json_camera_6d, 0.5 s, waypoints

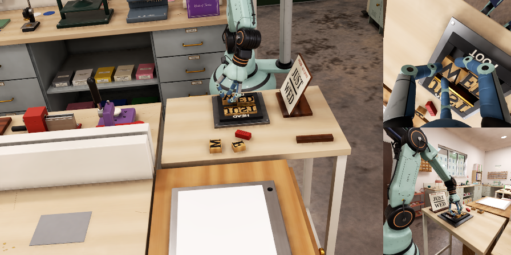R 142 -125 1691, -26 81 53, 97 20 16, 34, tips 0 -19 142, 27 9 145, -26 9 145. Base. Camera 904, -10 -83 -55
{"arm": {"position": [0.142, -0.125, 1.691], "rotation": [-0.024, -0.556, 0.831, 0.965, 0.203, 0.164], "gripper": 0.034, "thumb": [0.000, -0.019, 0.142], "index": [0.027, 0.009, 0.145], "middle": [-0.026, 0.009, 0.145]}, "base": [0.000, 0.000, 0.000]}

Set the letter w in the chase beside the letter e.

{"arm": {"position": [0.148, -0.115, 1.698], "rotation": [-0.025, -0.555, 0.832, 0.966, 0.202, 0.163], "gripper": 0.018, "thumb": [0.000, -0.019, 0.142], "index": [0.012, 0.007, 0.140], "middle": [-0.011, 0.007, 0.140]}, "base": [0.000, 0.000, 0.000]}
